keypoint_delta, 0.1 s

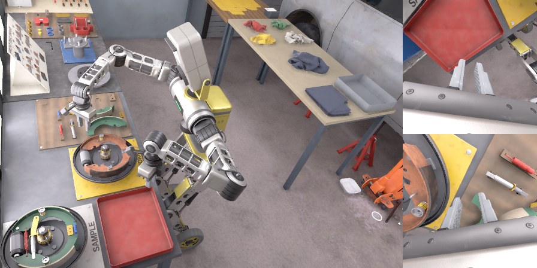R -360 1055 1067, 0 100 0, -89 0 45, 32. L -17 930 699, 0 100 0, 46 0 89, 19. Base. Camera 1165, 13 68 72, 98 -18 0

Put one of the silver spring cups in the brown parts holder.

R528483486491500484512500513 L500500500 B500500500
